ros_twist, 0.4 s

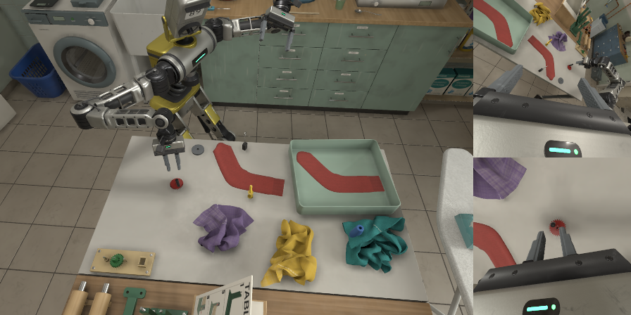R 265 -453 922, 20 -26 -94, -78 -63 0, 28. L 420 87 1202, 21 -79 -57, -74 -52 43, 110. Base. Camera 798 -898 1835, -30 53 -80, 87 48 -1

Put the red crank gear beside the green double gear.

right_twist: {linear: {x: 0.006, y: -0.006, z: -0.053}, angular: {x: 0.02, y: 0.01, z: 0.00}}
right_gripper: {position: 0.036}
left_twist: {linear: {x: 0.000, y: 0.000, z: 0.000}, angular: {x: 0.00, y: 0.00, z: 0.00}}
left_gripper: {position: 0.110}
cmd_vel: {linear: {x: 0.000, y: 0.000}, angular: {z: 0.000}}
